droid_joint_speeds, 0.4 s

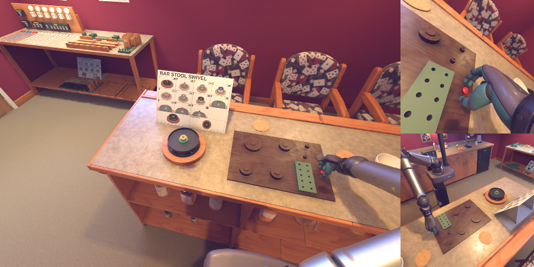R joints 59 61 38 88 109 -12 -149, 592 -283 27, 0 0 -100, 98 -19 0, 35, tips 15 22 124, 24 73 125, 6 72 125, -10 41 66, -21 39 60. Torso joints 888. Base. Camera 21 169 774, 67 15 -73, 22 -98 0

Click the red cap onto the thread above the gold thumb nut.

[0.00, 0.00, 0.00, 0.00, -0.01, 0.00, 0.00, 0.67, 0.000, -0.001, 0.000, 0.000, -0.005, 0.000, 0.000, -0.004, 0.002, 0.000, -0.003, 0.002, -0.001, 0.001, 0.001, 0.000, 0.000, 0.000, 0.000]
